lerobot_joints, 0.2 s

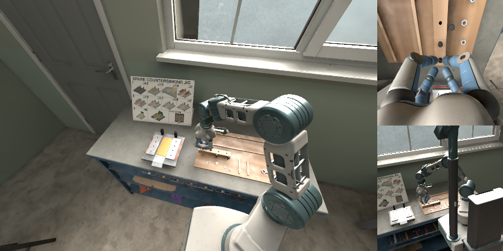R joints 32 -80 26 101 0 53 -87, 466 207 81, 0 0 -100, -71 71 0, 21, tips 0 -20 158, 20 0 157, 0 20 157, -20 0 157. Torso joints 577. Base. Camera 17 182 728, 65 16 -74, 24 -97 0
{"j1.pos": 31.8, "j2.pos": -79.8, "j3.pos": 26.1, "j4.pos": 101.4, "j5.pos": 0.0, "j6.pos": 52.6, "j7.pos": -87.0, "grip.pos": 13, "thumb_x.pos": 0.0, "thumb_y.pos": -20.4, "thumb_z.pos": 157.7, "index_x.pos": 20.3, "index_y.pos": 0.0, "index_z.pos": 157.3, "middle_x.pos": 0.0, "middle_y.pos": 20.0, "middle_z.pos": 157.2, "ring_x.pos": -19.9, "ring_y.pos": 0.0, "ring_z.pos": 157.5, "t1.pos": 577.2, "forward.pos": 0.0, "left.pos": 0.0, "turn_left.pos": 0.0}

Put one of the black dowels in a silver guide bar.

{"j1.pos": 32.7, "j2.pos": -80.7, "j3.pos": 28.5, "j4.pos": 101.9, "j5.pos": -0.1, "j6.pos": 49.5, "j7.pos": -86.9, "grip.pos": 13, "thumb_x.pos": 0.0, "thumb_y.pos": -20.1, "thumb_z.pos": 158.1, "index_x.pos": 20.8, "index_y.pos": 0.0, "index_z.pos": 157.4, "middle_x.pos": 0.0, "middle_y.pos": 20.6, "middle_z.pos": 157.4, "ring_x.pos": -20.4, "ring_y.pos": 0.0, "ring_z.pos": 157.6, "t1.pos": 577.7, "forward.pos": 0.0, "left.pos": 0.0, "turn_left.pos": 0.0}
